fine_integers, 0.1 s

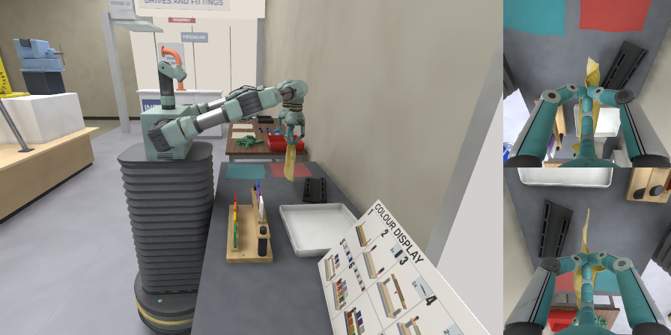R 612 -85 301, 0 0 -100, -89 46 0, 2, tips 0 -8 145, 7 5 144, -10 5 143. L 613 77 297, 0 0 -100, 86 51 0, 2, tips 0 8 144, 7 -4 143, -10 -6 143. Base. Camera 314 -1198 617, 8 93 -37, 100 -8 1
61249,-8464,30051,-16264,26876,62,212,0,-769,14472,691,491,14419,-963,537,14333,61299,7672,29698,-15524,-27280,39,247,0,798,14402,677,-428,14332,-1032,-554,14349,0,0,0

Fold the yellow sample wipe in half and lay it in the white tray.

61250,-8248,30053,-16272,26877,47,383,0,656,13559,-1201,-671,13084,740,-442,13213,61303,7897,29672,-15523,-27275,25,85,0,-569,13586,-949,520,13159,637,368,13246,1,-467,-2
